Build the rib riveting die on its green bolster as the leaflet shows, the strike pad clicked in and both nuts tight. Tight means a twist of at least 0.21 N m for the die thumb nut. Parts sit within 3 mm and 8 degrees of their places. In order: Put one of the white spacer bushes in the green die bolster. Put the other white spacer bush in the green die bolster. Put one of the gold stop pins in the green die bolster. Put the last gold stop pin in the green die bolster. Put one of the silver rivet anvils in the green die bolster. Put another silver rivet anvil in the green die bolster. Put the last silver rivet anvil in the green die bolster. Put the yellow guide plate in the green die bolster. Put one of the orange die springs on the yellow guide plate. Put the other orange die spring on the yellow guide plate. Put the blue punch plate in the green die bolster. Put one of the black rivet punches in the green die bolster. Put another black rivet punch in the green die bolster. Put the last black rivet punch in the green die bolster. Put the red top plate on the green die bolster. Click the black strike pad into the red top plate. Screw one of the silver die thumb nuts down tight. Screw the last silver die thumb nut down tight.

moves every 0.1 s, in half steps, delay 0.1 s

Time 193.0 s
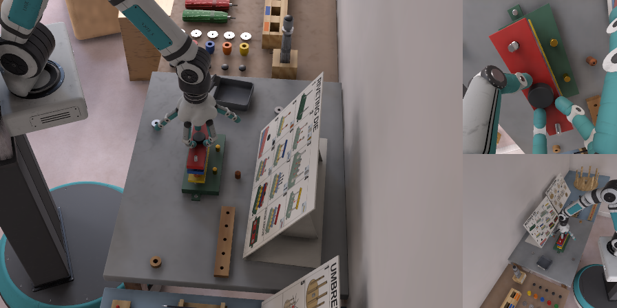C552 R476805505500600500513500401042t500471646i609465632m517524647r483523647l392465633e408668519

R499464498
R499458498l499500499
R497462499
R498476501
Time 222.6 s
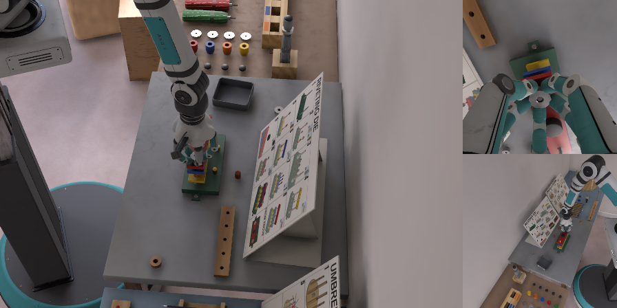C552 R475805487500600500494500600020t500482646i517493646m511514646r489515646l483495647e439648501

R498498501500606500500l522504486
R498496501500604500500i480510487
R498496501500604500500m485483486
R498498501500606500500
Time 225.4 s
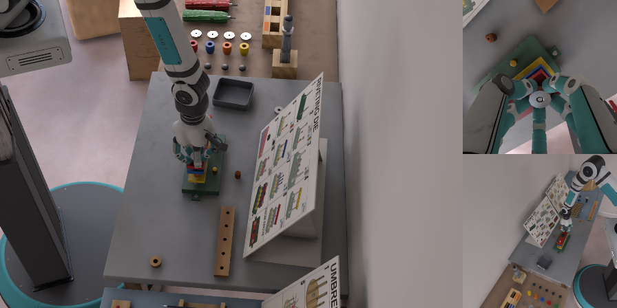C552 R475805487499600500401499514025t500480647i519493647m512516647r486516647l480494647e439648501

Ri500500499m500501499r500501499l500499499
Rt500497499i503499499m501503499r498503499l497498499
Rt500494500i506499500m503505500r497505500l494498500
Rt500495500m503504500r498504500l495498500
Ri503500500r500502500l497499500
Rm501500500
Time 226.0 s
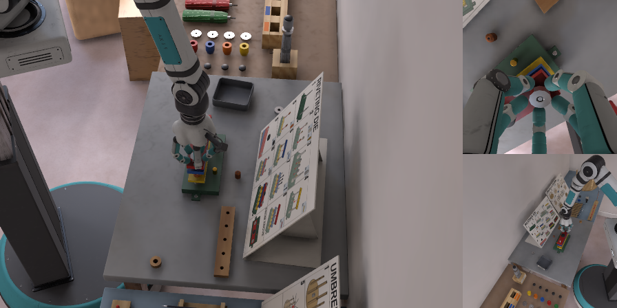C552 R475804487499600500401499514035t500474647i524492646m515521646r484521646l476492647e439648501

hold
hold
R496498500502456499500
R496498500502414499500
R497498499499398498500
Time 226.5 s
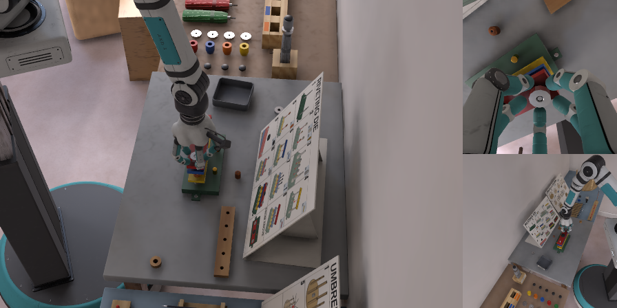C552 R475804487500600500400500492035t500474647i524492646m515520646r485521646l475492646e439648501

R498498501499396498500
R498498501500394500500
R498498501500396500500
R498500501500396500500
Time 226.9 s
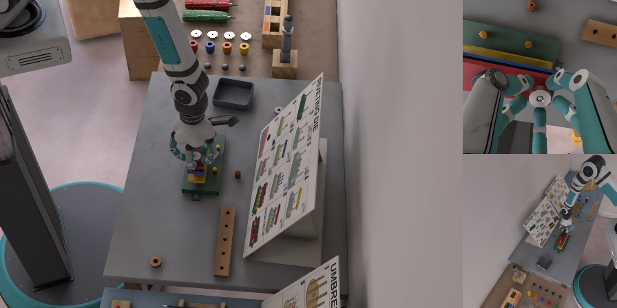C552 R475804487500600500442500419035t500474647i524492646m515520646r485521646l475492646e439647501

R497498499500396500500
R497498499500396500500
R498498501500396500500
R498500501500394500500
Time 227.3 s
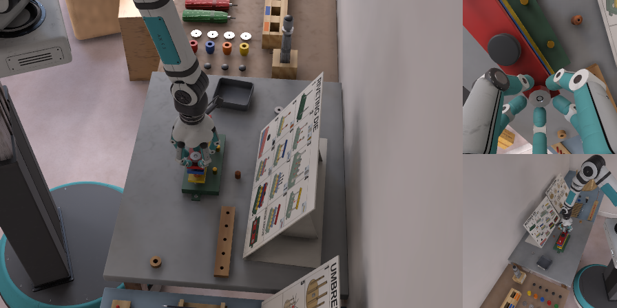C552 R475805487500600500515500401035t500474647i524492646m515520646r485521646l475492646e439647501

R498498501500394500500
R497498499500396500500
R497498499500396500500
R498498501500396500500
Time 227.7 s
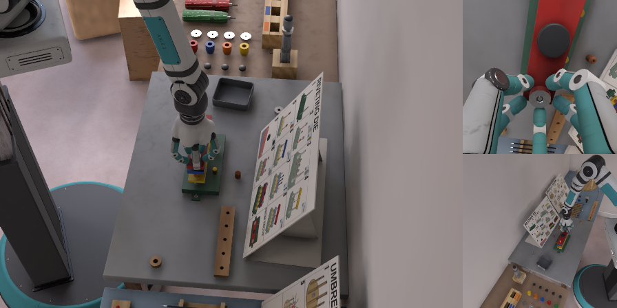C552 R475805487500600500581500441035t500474647i524492646m515520646r485521646l475492646e439647501

R498498501500396500500
R498498501500396500500
R497498499500396500500
R497498499500394500500
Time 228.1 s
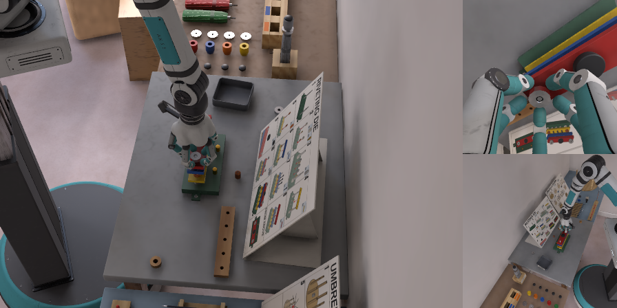C552 R475805487500600500599500514035t500474647i524492646m515520646r485521646l475492646e439647501

R498498501500394500500
R498498501500396500500
R498500501500396500500
R497500499500396500500
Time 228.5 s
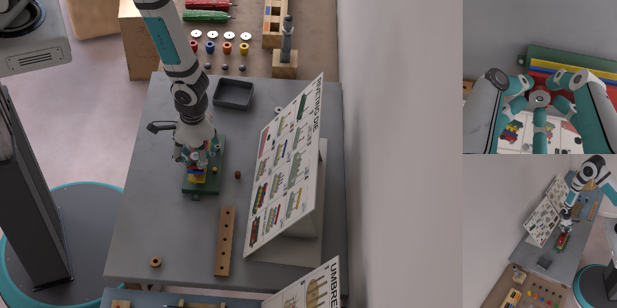C552 R475805487500600500560500580035t500474647i524492646m515520646r485521646l475492646e439648501

R497498499500396500500
R498496501500396500500
R498498501499396498500
R498498501499394498500
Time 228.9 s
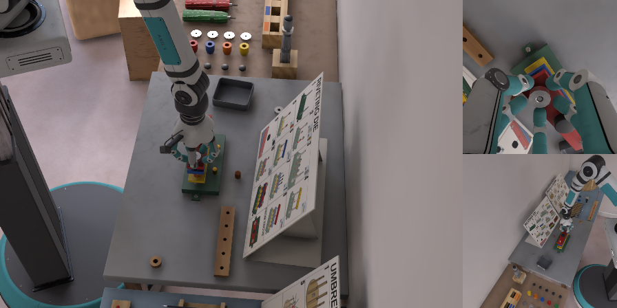C552 R475805487500600500487500599035t500474647i524492646m515520646r485521646l475492646e439648501

R497498499500394500500t500503500i498500500m498498500r501498500l503501500
R498498501500396500500t500505500i497501500m497497500r503497500l504502500
R498500501500406500500t500505500m497497500r503497500l504502500
R498498501500444500500t500505500i496501500m497496500r503497500l505502500
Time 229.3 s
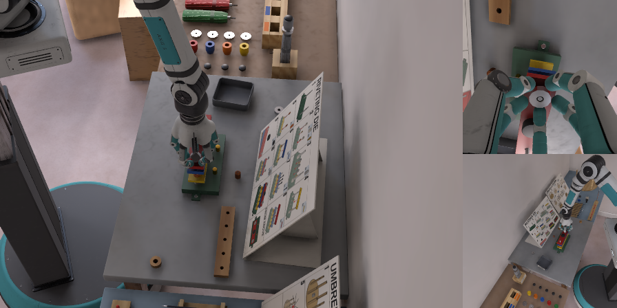C552 R475805487500600500422500563028t500478647i522493646m513518646r487518646l478493647e439648501

R497498499500490500500t500505500m497496500r502496500l505501500
R497498499500544500500t500500499i496501501m501500500r502496500l505501500
R496498500500586500500t500499499i496501500m500500499r501498500l501500499
R496500500500602500500i496502500r500500499l500500499
